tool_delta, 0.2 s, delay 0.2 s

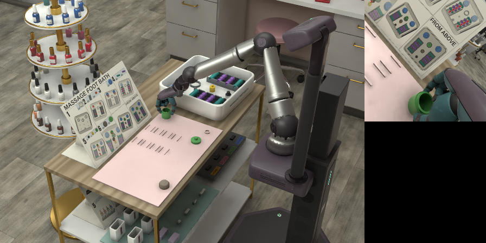R -75 1435 1996, 0 100 0, -97 0 22, 24, tips 15 18 124, 15 71 125, 7 44 72, -10 40 63, -21 39 57. Base. Camera 1474, 0 60 80, 100 0 0

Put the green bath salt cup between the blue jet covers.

R473492430500500500485t501516497i501485497m500500495r500500497l500501497 B500500500
